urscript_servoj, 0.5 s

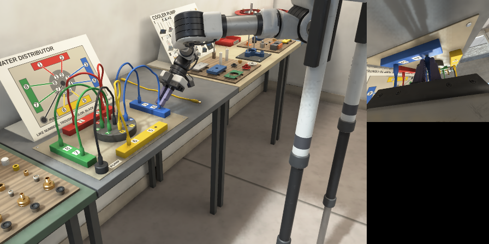R joints -60 93 119 109 -57 -98 -146, 673 237 53, -2 71 -71, -100 -2 0, 12. Torso joints 682. Base. Camera -303 1047 641, 64 -61 -47, -70 -72 -2
servoj([-1.0453, 1.6305, 2.0789, 1.8991, -0.9909, -1.7167, -2.5480])
rq_move(227)
set_torso([0.682])
set_base([0.000, 0.000, 0.0000])

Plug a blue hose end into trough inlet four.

servoj([-1.0409, 1.6080, 2.0925, 1.8779, -0.9740, -1.7010, -2.5456])
rq_move(255)
set_base([0.000, 0.000, -0.0003])
